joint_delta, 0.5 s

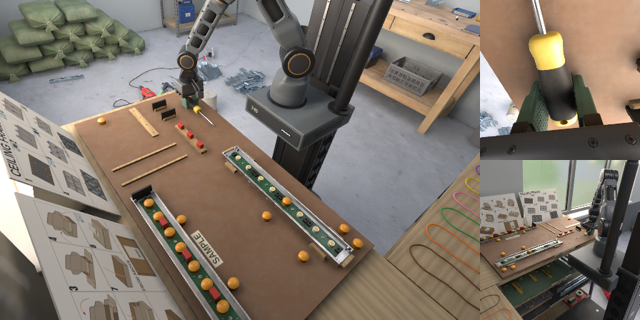R joints 39 31 121 1 28 -130, 354 -239 33, 0 1 -100, 100 0 0, 32. Torso joints 540. Base. Camera 850 581 680, -50 -50 -71, -77 64 9

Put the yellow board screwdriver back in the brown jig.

R498507501491491510514 B500500500
